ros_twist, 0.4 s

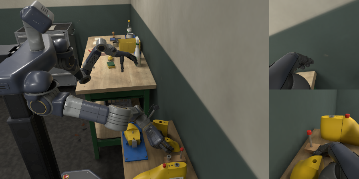R 619 -181 24, 67 -3 -74, 2 -100 6, 52, tips 15 13 125, 24 80 125, 7 81 125, -10 41 57, -22 40 52. L 472 344 247, 33 -13 -93, -87 -43 -25, 96, tips 15 12 123, 21 -106 124, 4 -106 125, -13 -107 122, -28 -104 102. Base. Camera 365 -938 823, 9 86 -51, 99 -12 -2

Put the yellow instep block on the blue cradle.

right_twist: {linear: {x: 0.000, y: 0.002, z: 0.031}, angular: {x: 0.00, y: 0.00, z: 0.00}}
right_gripper: {position: 0.037}
right_thumb: {thumb_x: 0.000, thumb_y: 0.000, thumb_z: 0.000}
right_index: {index_x: 0.000, index_y: 0.000, index_z: 0.000}
right_middle: {middle_x: 0.000, middle_y: 0.000, middle_z: 0.000}
right_ring: {ring_x: -0.002, ring_y: 0.002, ring_z: -0.003}
right_little: {little_x: -0.001, little_y: 0.003, little_z: -0.003}
left_twist: {linear: {x: 0.000, y: 0.000, z: 0.000}, angular: {x: 0.00, y: 0.00, z: 0.00}}
left_gripper: {position: 0.096}
left_thumb: {thumb_x: 0.000, thumb_y: 0.000, thumb_z: 0.000}
left_index: {index_x: 0.000, index_y: 0.000, index_z: 0.000}
left_middle: {middle_x: 0.000, middle_y: 0.000, middle_z: 0.000}
left_ring: {ring_x: 0.000, ring_y: 0.000, ring_z: 0.000}
left_little: {little_x: 0.000, little_y: 0.000, little_z: 0.000}
cmd_vel: {linear: {x: 0.000, y: 0.000}, angular: {z: 0.000}}
